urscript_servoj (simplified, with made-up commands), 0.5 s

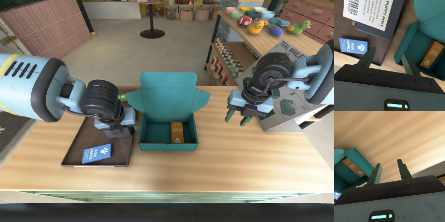R joints 141 50 -120 114 -81 73 -102, 468 -255 153, 0 0 -100, -33 -94 0, 44. L joints 137 37 -119 125 -101 69 -81, 448 160 125, 22 4 -97, 18 -98 0, 74. Torso joints 387. Base. Head 0 50. Camera 198 0 534, 64 0 -77, 0 -100 0
right: servoj([2.4691, 0.8786, -2.0973, 1.9869, -1.4173, 1.2804, -1.7818])
right: rq_move(152)
left: servoj([2.3966, 0.6425, -2.0780, 2.1742, -1.7594, 1.1961, -1.4181])
left: rq_move(84)
set_torso([0.387])
set_base([0.000, 0.000, 0.0000])
set_head([-0.0001, 0.8794])

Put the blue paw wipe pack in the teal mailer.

right: servoj([2.4548, 0.8742, -2.1038, 1.9829, -1.4244, 1.2708, -1.7810])
left: servoj([2.3980, 0.7715, -2.1188, 2.2310, -1.7825, 1.2681, -1.1173])
set_torso([0.391])
set_base([0.000, 0.000, 0.0001])
set_head([0.0017, 0.8785])
